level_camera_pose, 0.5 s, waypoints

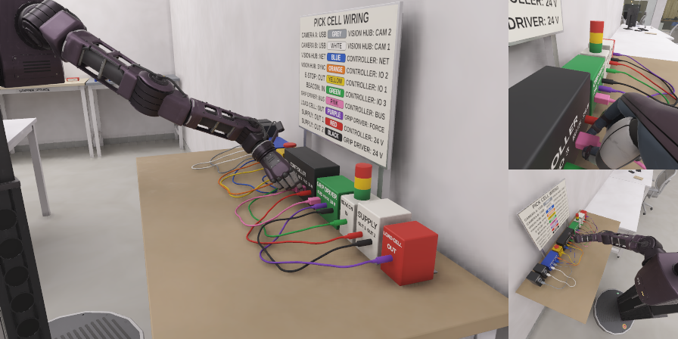R 108 371 1023, 58 80 15, 22 3 -97, 3, tips 8 29 103, 13 52 106, 6 38 53, -8 36 47, -18 35 43. Base. Camera 417, -1 30 95, 100 2 0
R527593506558580515522503403003t500500500i500500500m500500500r500500500l500500500 B500500500

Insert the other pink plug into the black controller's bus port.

R527593506557580517528501404010t500494500i500505499r500499500 B500500501
